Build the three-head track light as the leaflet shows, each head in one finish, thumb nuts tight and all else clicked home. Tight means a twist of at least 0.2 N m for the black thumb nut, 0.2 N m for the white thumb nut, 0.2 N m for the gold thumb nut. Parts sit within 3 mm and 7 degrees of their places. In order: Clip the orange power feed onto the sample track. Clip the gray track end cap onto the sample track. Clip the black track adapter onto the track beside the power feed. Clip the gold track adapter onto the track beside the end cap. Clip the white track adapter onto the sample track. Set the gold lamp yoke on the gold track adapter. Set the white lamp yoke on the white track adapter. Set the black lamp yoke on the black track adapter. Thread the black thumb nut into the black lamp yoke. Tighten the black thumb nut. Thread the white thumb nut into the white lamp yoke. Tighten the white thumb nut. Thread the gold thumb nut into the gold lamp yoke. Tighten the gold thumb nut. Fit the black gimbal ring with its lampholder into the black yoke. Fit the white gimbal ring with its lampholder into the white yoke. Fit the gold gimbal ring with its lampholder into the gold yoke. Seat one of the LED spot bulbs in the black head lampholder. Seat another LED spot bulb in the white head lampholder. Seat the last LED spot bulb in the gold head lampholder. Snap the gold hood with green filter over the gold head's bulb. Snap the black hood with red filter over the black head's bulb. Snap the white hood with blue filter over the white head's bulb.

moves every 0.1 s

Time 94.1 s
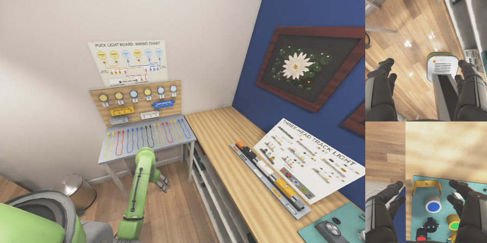C538 R676666180500600500456500590094t518445647i518555647m482555647r482445647e606618209 L465673329500600500597500478126t518574647i518426647m482426647r482574647e460635256

hold
R499504500501500499500
R499510501
R499514501
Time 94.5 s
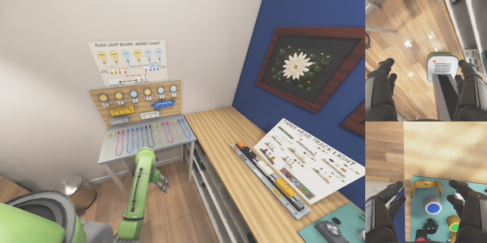C538 R676669180500600500456500590094t518445647i518555647m482555647r482445647e605619209 L465673329500600500597500478126t518574647i518426647m482426647r482574647e460635256

R499515500
R499515500
R499514500
R499510500
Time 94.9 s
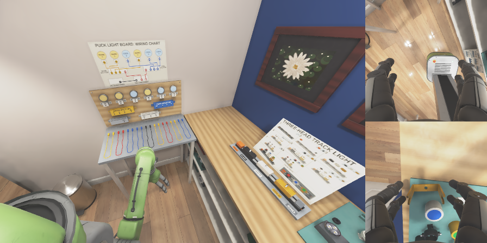C538 R676676180500600500456500590094t518445647i518555647m482555647r482445647e605622209 L465673329500600500597500478126t518574647i518426647m482426647r482574647e460635256

R499506500
R499503500
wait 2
Rt500505500i500498500m500497500r500502500
Rt500507500i500492500m500495500r500508500
